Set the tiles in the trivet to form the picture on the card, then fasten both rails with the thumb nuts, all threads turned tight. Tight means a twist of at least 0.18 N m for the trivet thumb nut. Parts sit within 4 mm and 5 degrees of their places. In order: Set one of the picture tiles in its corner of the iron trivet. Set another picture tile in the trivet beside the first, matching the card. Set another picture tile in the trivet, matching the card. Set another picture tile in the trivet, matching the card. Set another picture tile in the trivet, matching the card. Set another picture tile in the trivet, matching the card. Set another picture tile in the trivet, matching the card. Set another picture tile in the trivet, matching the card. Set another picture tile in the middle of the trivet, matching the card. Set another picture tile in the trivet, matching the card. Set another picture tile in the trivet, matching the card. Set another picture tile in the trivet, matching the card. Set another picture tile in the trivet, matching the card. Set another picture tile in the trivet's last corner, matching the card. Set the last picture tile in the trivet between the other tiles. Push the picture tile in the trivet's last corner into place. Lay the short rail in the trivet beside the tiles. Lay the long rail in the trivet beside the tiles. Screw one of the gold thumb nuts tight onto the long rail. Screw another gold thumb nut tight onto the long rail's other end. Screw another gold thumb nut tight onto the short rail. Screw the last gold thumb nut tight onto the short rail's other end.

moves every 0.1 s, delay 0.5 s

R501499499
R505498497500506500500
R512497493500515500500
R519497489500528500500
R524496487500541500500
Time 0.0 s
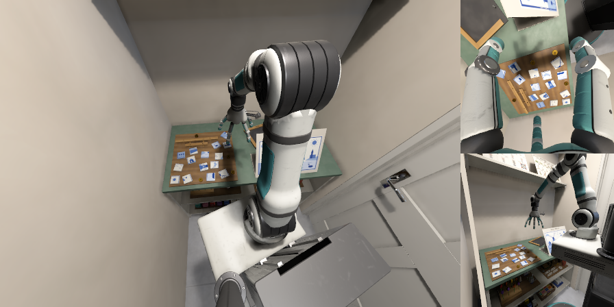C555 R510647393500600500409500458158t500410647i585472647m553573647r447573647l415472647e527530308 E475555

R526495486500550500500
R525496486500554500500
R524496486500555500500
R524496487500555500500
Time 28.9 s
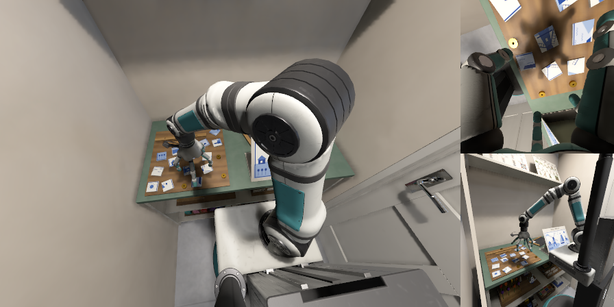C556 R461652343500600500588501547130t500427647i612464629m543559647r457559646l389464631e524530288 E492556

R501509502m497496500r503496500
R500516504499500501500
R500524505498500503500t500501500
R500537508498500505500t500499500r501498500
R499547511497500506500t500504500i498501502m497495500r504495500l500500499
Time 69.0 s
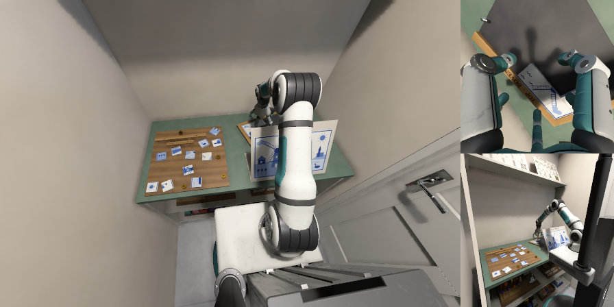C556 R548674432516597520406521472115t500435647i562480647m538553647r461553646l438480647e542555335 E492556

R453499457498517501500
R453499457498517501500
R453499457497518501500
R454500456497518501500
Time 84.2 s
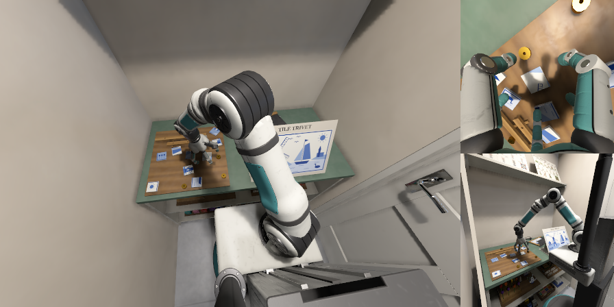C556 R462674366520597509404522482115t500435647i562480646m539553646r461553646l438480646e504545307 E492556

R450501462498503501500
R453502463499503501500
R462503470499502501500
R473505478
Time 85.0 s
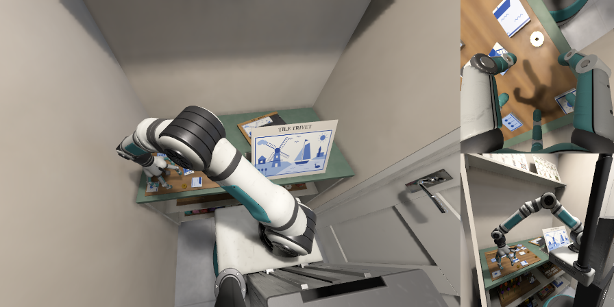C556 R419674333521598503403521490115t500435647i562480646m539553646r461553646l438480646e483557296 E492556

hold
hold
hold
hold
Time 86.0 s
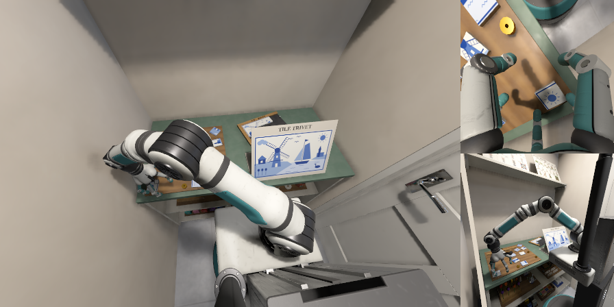C556 R413678328521598502403521491115t500435647i562480646m539553646r461553646l438480646e480561295 E492556

R502510498
R501507499t500501500i498501500m499498500r501498500l503501500
R501505499t500505500i494502500m497496500r503495500l506502500
R501504500t500508500i491503500m495493500r505493500l509503500
R501502500t500510500i490503500m493491500r507491500l510503500
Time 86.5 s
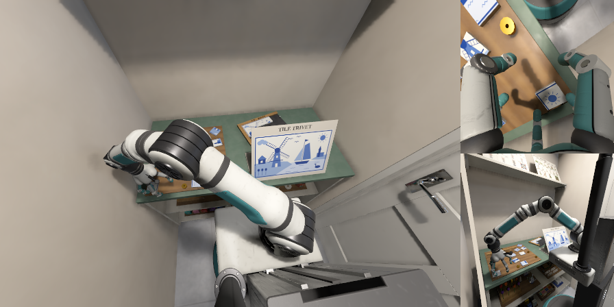C556 R413679328521598502403521491115t500435647i562480646m539553646r461553646l438480646e479561296 E492556

R501501499t500508500i495501500m496496500r503496500l505502500
R500501499t500503500i495501500m499500500r501500500l505502500
R499501499i499500500m499499500r502499500l501500500
R499502499500500500500t500503500i494502500m495495500r505495500l506502500
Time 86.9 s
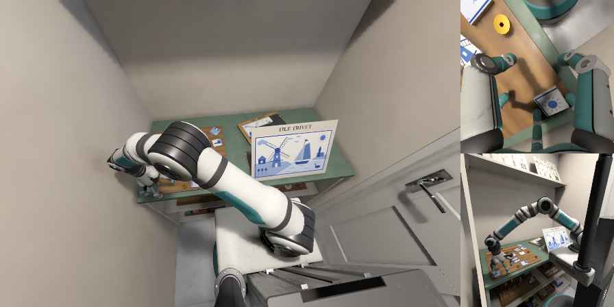C556 R413683328521598502403521491110t500437647i559481646m537551646r463551646l441481646e478563296 E492556

R499502499t500508499i488504499m491490499r509489499l512504499
Rt500513497i481506496m486485497r513485497l518506496
R501501499t500499500i503499500m496500500r503500500l497499500
R501497499m498504501r502504501
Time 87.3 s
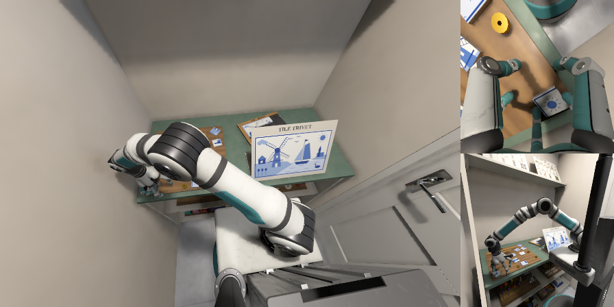C556 R413683328521598502403521491096t500446647i551483646m534545646r466545646l449484646e478563296 E492556

R501493499r503508501
R501487499m497505501l495498501
R501483500m495503500r505503500
R501488500m494502500r505502500
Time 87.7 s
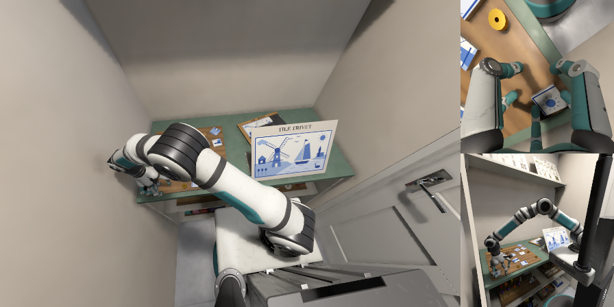C556 R412684328520598502403520491079t500455645i538488645m533536646r467536646l462488644e478564296 E492556

Rm493500499r506501500
R501499499
Rm493498499r507499499
Rm493498499r508498499
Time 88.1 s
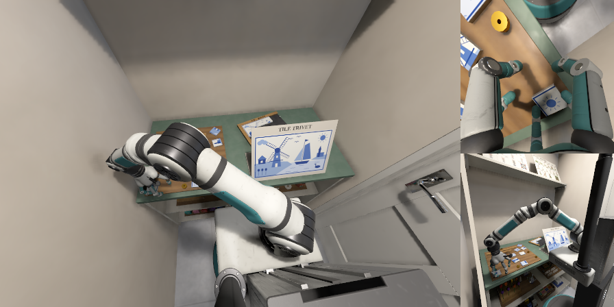C556 R412680328521598502403521491092t500448647i549484646m534543647r466543647l451484646e479561296 E492556

R502498500t500497500i503499500m494500499r506500499l497499500
R504493501m494501499r506501499
R508488505t500497500
R520488513
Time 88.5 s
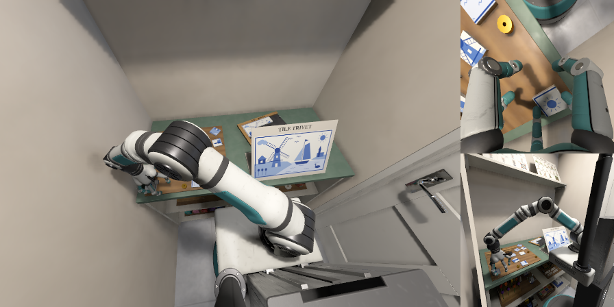C556 R412679328521598502403521491093t500448647i549484646m533545647r466545647l451484647e479561295 E492556

R534491522500499500500
R545494530r507498500
R551495535500498500500m493499500
R554497537500497500500m493498500
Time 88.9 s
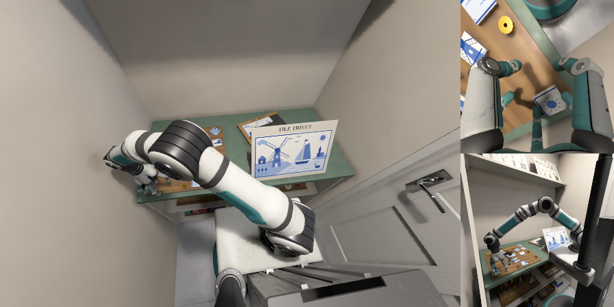C556 R413677328521598502403521491096t500446647i551483646m533546646r467546647l448483647e481559296 E492556

R555498537500497500500
R555499537500497500500r507498499
R555499537500497500500r507497499
R555499537501497500500m493497499
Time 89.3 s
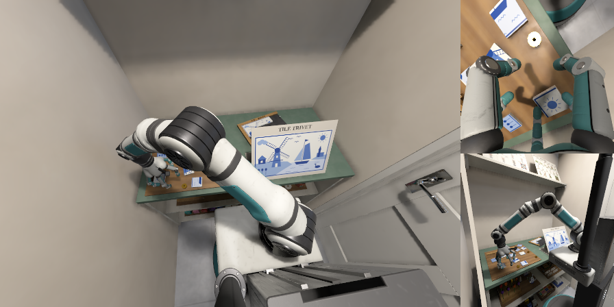C556 R428674339521598502403521489097t500445647i552483646m533546646r467546647l448483647e490551300 E492556

R554499537501497499500r507497499
R554499536501497499500r508498499
R555499537500497500500
R555498537500496500500m492498500
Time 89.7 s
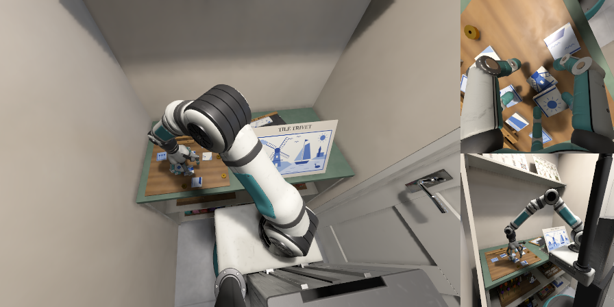C556 R452674356520598502403520485097t500445647i552483646m533546647r467546647l448483647e502546306 E492556

R555498537501496499500
R554499537501497499500r508498500
R554500537501497500500
R554499537501496500500
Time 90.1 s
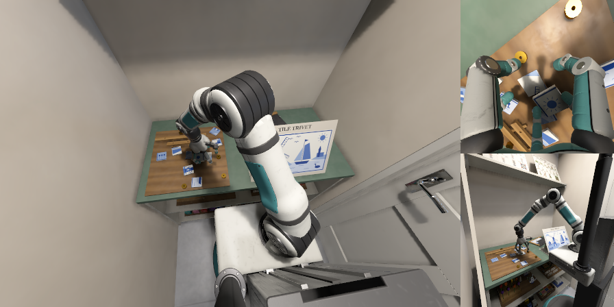C556 R475674373520598504404520480096t500445647i552483646m533545646r467545646l448483647e512544313 E492556

R554498537501496499500
R554499537501497499500
R555500537500497500500
R555499537500496500500m491497499
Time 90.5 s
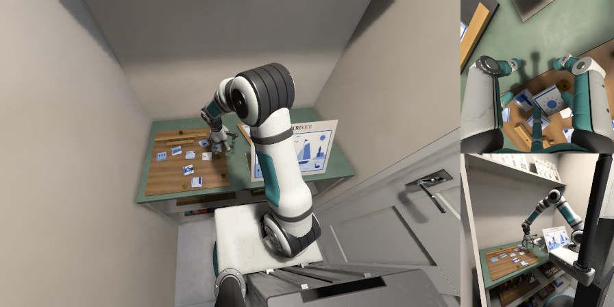C556 R499674390520598504405520475096t500445647i552483646m533545647r467545646l448483647e522545320 E492556

R554499537501496500500
R554499537501497500500
R554499537501497499500
R554499537501497499500m491498499
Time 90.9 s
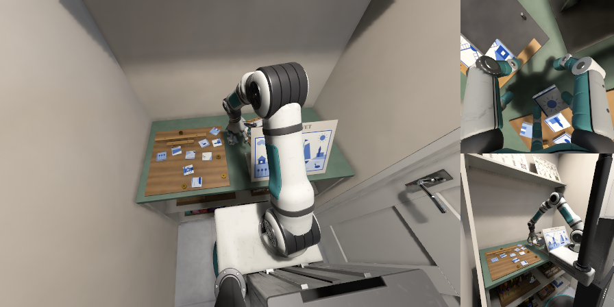C556 R522674406519598506407520470095t500445647i552483646m533545647r467545647l448483647e531548327 E492556

R554499537501497500500
R554499537501497500500r509499499
R554500537501497499500
R552501536
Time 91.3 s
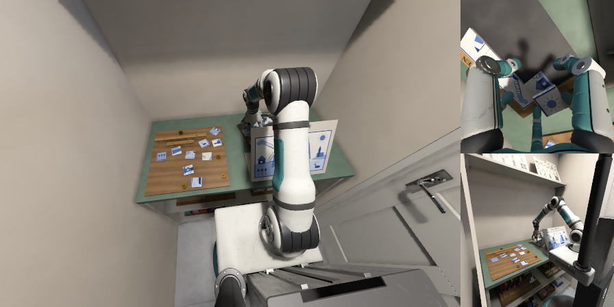C556 R545674423519598506408520465095t500445647i552483646m533545647r467545647l448483647e541556336 E492556

R549501533501498500500
R541502527
R531503520501499500500
R518504512
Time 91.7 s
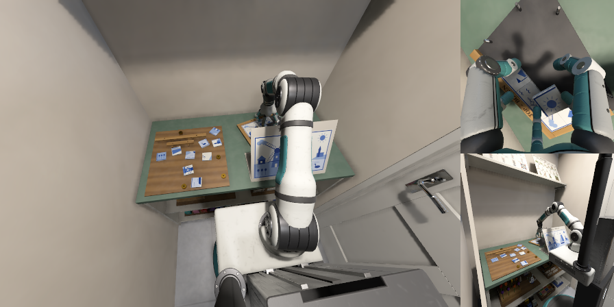C556 R569674440518598508410520461095t500445647i552483646m533545647r467545647l448483647e552569345 E492556

R509505506r509498498
R503503502500499499500
Rr510498498
hold
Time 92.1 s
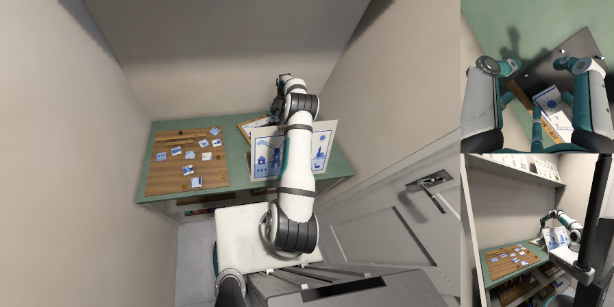C556 R588676453518598508411520458095t500445647i552483646m533545647r467545647l448483647e560587352 E492556

Rr510499499
Rm490499498
hold
Rr510499500
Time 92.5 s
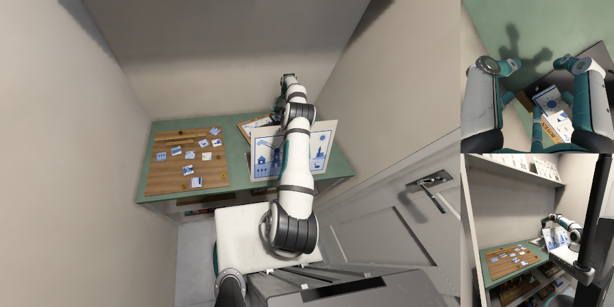C556 R592678456518598508412520457095t500445647i552483646m533545647r467545646l448483647e561593353 E492556

R499499498m490499499
hold
hold
hold
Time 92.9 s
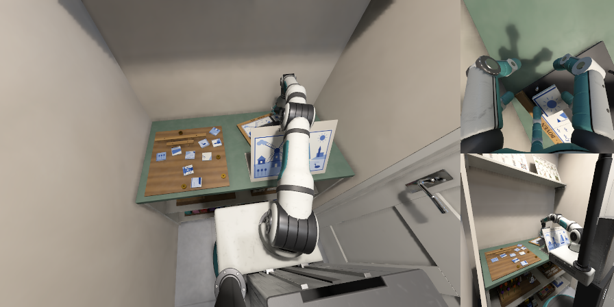C556 R592677456519598508412520457095t500445647i552483646m533545646r467545646l448483647e561592353 E492556

R500503499
R500508500501500500500m490498500
R500510500
R500507499m490498500
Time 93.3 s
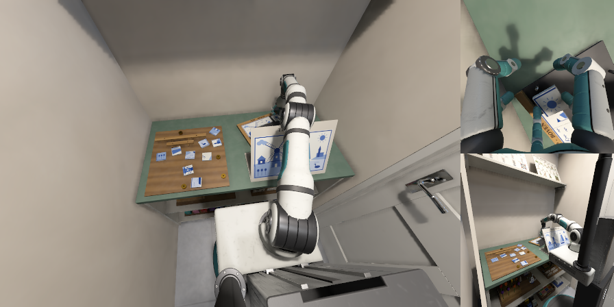C556 R592677456519598509412521457096t500445647i552483646m533545646r467545647l448483647e561592353 E492556

R500505499r510497499
R500503498t500498500i502499500m491500499r509499499l498499500
Rt500495500i506498500m493503500r507502500l494498500
R500498499t500492500i509497500m496507500r504506500l491497500
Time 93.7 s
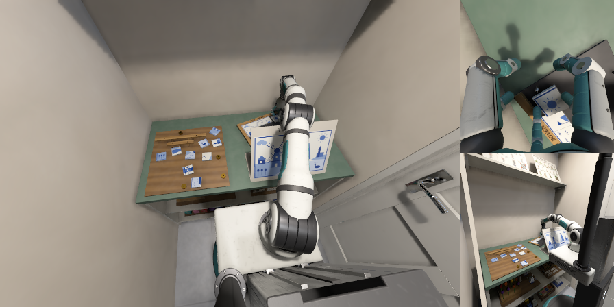C556 R592681456519598509412521458096t500445647i552483646m533545647r467545647l448483647e561594353 E492556

Rt500492500i508498500m498508500r503508500l492498500
Rm499507500r502507500
Ri503499500m499505500r501505500
Rm500504500r500505500
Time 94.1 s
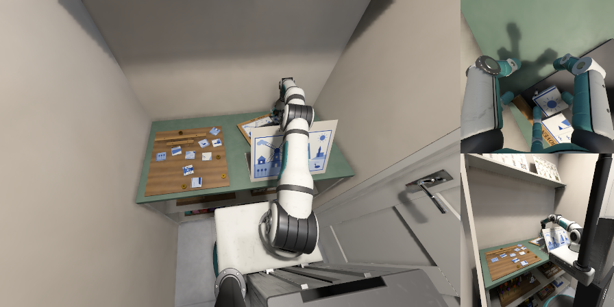C556 R592682456519598509412521458098t500443647i554482646m533546647r467546647l446482647e561594354 E492556

Rm500503499r499504499
Rm501503499
Rm501502499
R500498499501500501500r499501500
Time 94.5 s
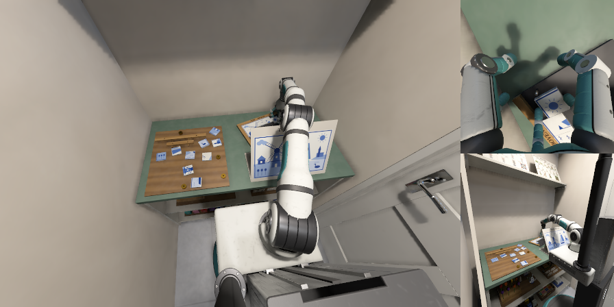C556 R592682456519598509412521458111t500435647i561480646m534553647r466553647l439480647e561594354 E492556

R505496499507500504500m501500500r497498500
R511494499513501506500m502498500r497497500
R512495496511508504500m503497500
R509497494504515501500
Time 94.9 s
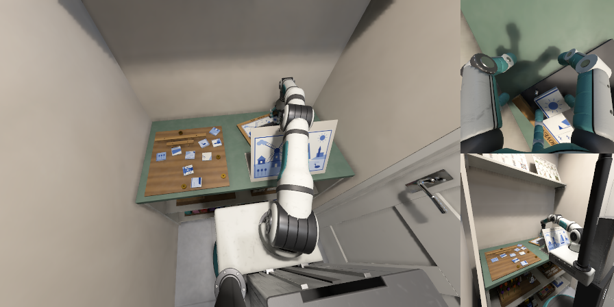C556 R592682456519598509412521457116t500435647i562480646m535556646r465556646l438480647e561594354 E492556

R507499494501518500500
R506499495500517500500
R502498498500511500500
R496499503
